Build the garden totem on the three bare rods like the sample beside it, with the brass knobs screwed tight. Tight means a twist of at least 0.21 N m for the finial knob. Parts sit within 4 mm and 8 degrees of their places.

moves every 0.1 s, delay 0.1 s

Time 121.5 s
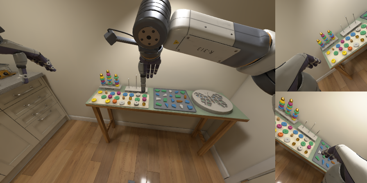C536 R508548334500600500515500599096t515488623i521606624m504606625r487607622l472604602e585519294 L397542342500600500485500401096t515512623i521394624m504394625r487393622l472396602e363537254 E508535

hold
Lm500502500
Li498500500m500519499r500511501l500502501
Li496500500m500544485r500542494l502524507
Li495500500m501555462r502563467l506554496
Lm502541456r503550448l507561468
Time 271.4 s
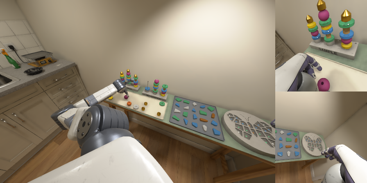C540 R592546283500600500589500545096t515488623i521606624m504606625r487607622l472604602e604517198 L476636406530594514543500410037t515489625i515418626m507457574r490460566l479461559e415596318 E563540

L498501499
hold
hold
L500504500t500497500i500502500
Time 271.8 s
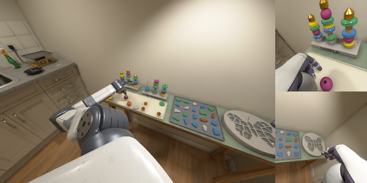C540 R592546283500600500589500545096t515488623i521606624m504606625r487607622l472604602e604517197 L474636405529595514543500410037t515489625i515418626m507457574r490460566l479461559e414597315 E563540

L500510501i500503500
L500517501
L500521500t500496499i500504499
L500519500t500499500i500500499
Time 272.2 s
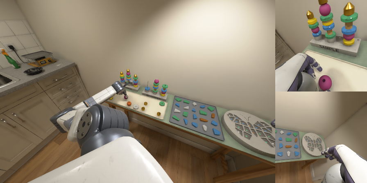C540 R592546283500600500589500545096t515488623i521606624m504606625r487607622l472604602e604517198 L474641406529595514543500410033t515486625i515421626m507457574r490460566l479461559e414598315 E563540

L500513500i500499500
L500506500
Lt500501500
L500500500
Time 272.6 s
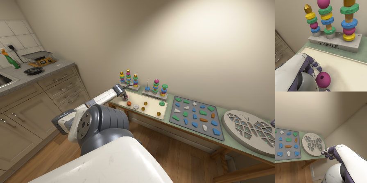C540 R592546283500600500589500545096t515488623i521606624m504606625r487607622l472604602e604517198 L475646406529595514543500410032t515486625i515420625m507457574r490460566l479461559e415601314 E563540

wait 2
Lt500495500i500505500
hold
Lt500495500i500505500
Lt500496500i500505500
Lt500496500i500505500
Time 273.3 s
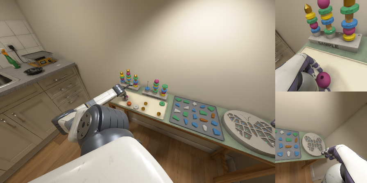C540 R592546283500600500589500545096t515488623i521606624m504606625r487607622l472604602e604517198 L474646406529595514543500410026t515482625i515425626m507457574r490460566l479461559e415601314 E563540

Lt500496500i500506500
Lt500499500i500501500
Lt500496499i500505499
Lt501491498i501509498m500500498r500499498l500499498
Lt501488497i502512497m500500497r500500497l500500497
L500497500t501489498m500500497e498496501
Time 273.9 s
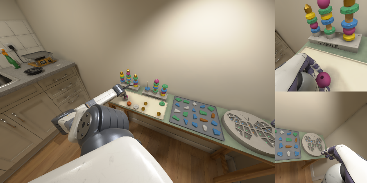C540 R592546283500600500589500545096t515488623i521606624m504606625r487607622l472604602e604517198 L474646406529595514543500410021t515479624i515429625m507457573r490460565l479461559e415601314 E563540

L500490500t500488498i501512497m500500497r500500497l501500497e498494503
L506480502t501488498m500500497r500500497e500493508
L516471506m500500497r500500497l501499498e505494517
L527466511m500500497r500500497l500500498e510491528
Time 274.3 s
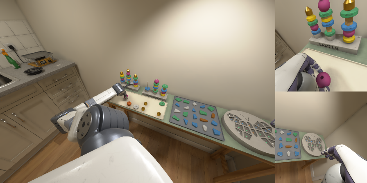C540 R592546283500600500589500545096t515488623i521606624m504606625r487607622l472604602e604517198 L475642406529595514543500410020t515478624i515430625m507457569r490460561l479461555e415599315 E563540

L535465514e515488537
L539466515m500500497r500499497l500500498e519485540
L540467515e522483541
L541466516e524478541
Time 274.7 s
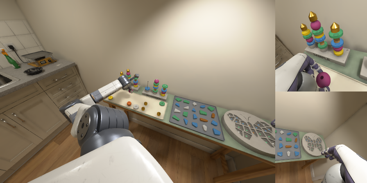C540 R592546283500600500589500545096t515488623i521606624m504606625r487607622l472604602e603517197 L488629411529595514543500410020t515478624i515430625m507456566r491460558l479460553e420594328 E563540

L541466516m500499498r499499499l500499499e525474540
L541466516e525468538
L541467516e525462536
L542472516m500499499r500499499l500499499e528454535
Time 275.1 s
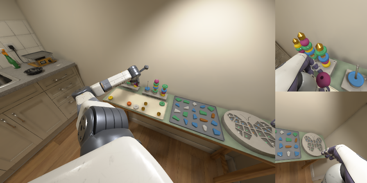C540 R592546283500600500589500545096t515488623i521606624m504606625r487607622l472604602e604517198 L504615417529595514543500410020t515478624i515430625m507456563r490459557l479459552e430584344 E563540

L543480516e529443532
L538488515
L527495511
L516498506
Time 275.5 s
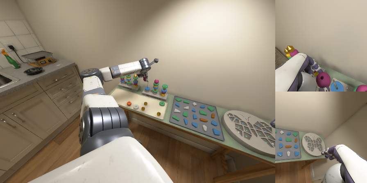C540 R592547283500600500589500545096t515488623i521606624m504606625r487607622l472604602e603517197 L521607423529595514543500410021t515478624i515430625m507455562r490458556l478458551e442563357 E563540

L506500502
hold
hold
L500500500
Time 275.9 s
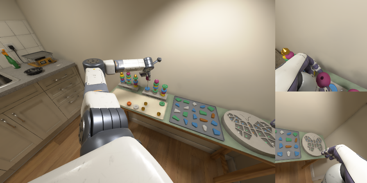C540 R592547283500600500589500545096t515488623i521606624m504606625r487607622l472604602e604517198 L525607425529595514543500410021t515478624i515430625m507455562r490458556l478458551e446554359 E563540

hold
L502501499
L502503499
L501505499
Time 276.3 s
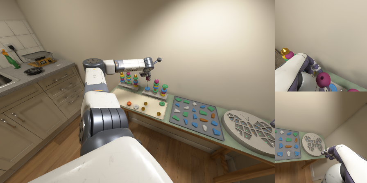C540 R592547283500600500589500545096t515488623i521606624m504606625r487607622l472604602e604517198 L525607424529595514543500410021t515478624i515430625m507455562r490458556l478458551e446554359 E563540

L500506500
L500507500
L500509500
L500512500
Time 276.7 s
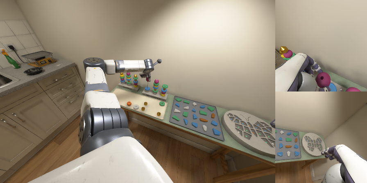C540 R592547283500600500589500545096t515488623i521606624m504606625r487607622l472604602e604517197 L525610424529595514543500410021t515478624i515430625m507455562r490458556l478458551e447553359 E563540

L500515500
L501521500
L500529500
L500533499
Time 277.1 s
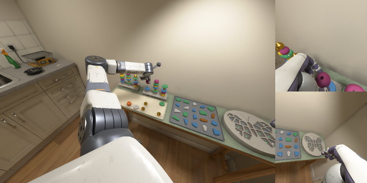C540 R592547283500600500589500545096t515488623i521606624m504606625r487607622l472604602e604517198 L525617424529595514543500410021t515478624i515430625m507455562r490458556l478458551e449551360 E563540

L501532499
L501524500
L500515500
L500506499
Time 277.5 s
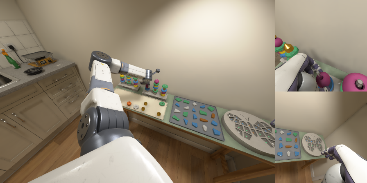C540 R592547283500600500589500545096t515488623i521606624m504606625r487607622l472604602e604517197 L525628424529595514543500410020t515478624i515430625m507455562r490458556l478458551e454547362 E563540

hold
hold
L501500500t500492498i502509498r500499500
Lt500497500i501503500r500499500
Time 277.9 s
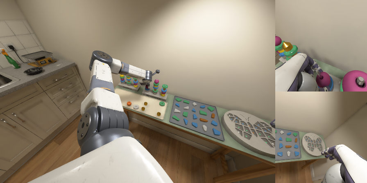C540 R592547283500600500589500545096t515488623i521606624m504606625r487607622l472604602e604517197 L525629424529595514543500410020t515478624i515430625m507455562r490458556l478458551e455547362 E563540

Lt500501500i500499500r500501500
L500500500t501503500i500497500r500501500
Lt501505500i500496500
Lt501511500i500489500m500501505r500501504l500501503
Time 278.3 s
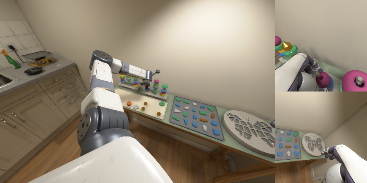C540 R592547283500600500589500545096t515488623i521606624m504606625r487607622l472604602e604517198 L526629424529595514543500410024t515480624i515427625m507455562r490458556l478458551e456547362 E563540

Lt500508500i500491500m500502507
Li500495500m500501508r500501507l501502506
Lm500500506l500501503
Lm500500505r500500504
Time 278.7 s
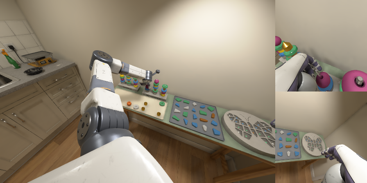C540 R592547283500600500589500545096t515488623i521606624m504606625r487607622l472604602e604517198 L526629424529595514543500410036t515488624i515418625m507456570r490459562l479460555e455547362 E563540

L500499500l500500502
L499493498r500500502
L496487495
L490485483l501500502
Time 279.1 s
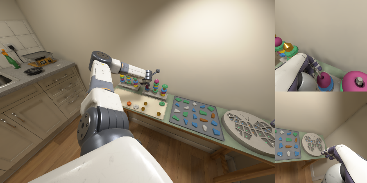C540 R592547283500600500589500545096t515488623i521606624m504606625r487607622l472604602e603517197 L525628424529595514543500410036t515489624i515418625m507457574r490459565l478461558e454547362 E563540

L486487469
L496495462
L511502462
L527508467e528450516
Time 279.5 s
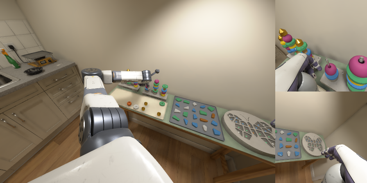C540 R592546283500600500589500545096t515488623i521606624m504606625r487607622l472604602e604517197 L523624412530594514543500410036t515489624i515418625m507457574r490459566l479461559e442565356 E563540

L536512470e553429521
L541516471e570435518
L545518468
L545518468
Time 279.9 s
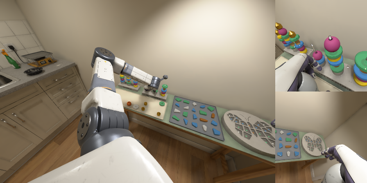C540 R592546283500600500589500545096t515488623i521606624m504606625r487607622l472604602e603517198 L536629400529595515543501410036t515489624i515418625m507457574r490460566l479461559e458543362 E563540

L545517469
L538515474
L528510481
L515505489
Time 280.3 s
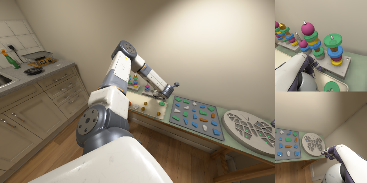C540 R592546283500600500589500545096t515488623i521606624m504606625r487607622l472604602e603517198 L552635388529595514543500410036t515489624i515418626m507457574r490460566l479461559e485537364 E563540

L506502496
hold
hold
hold
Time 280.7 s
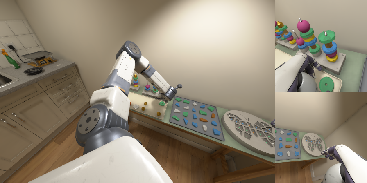C540 R592546283500600500589500545096t515488623i521606624m504606625r487607622l472604602e604517198 L555636386529595514543500410036t515489624i515418625m507457574r490460566l479461559e491537363 E563540

L499505500
L499511500
L499520500e517502498
L500525500e532495493
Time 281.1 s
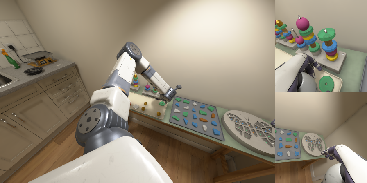C540 R592546283500600500589500545096t515488623i521606624m504606625r487607622l472604602e604517198 L555639386529595514543500410036t515489624i515418625m507457574r490460566l479461559e491538363 E563540

L500523500e539490489
L500515500e532490489
Le518493493
hold
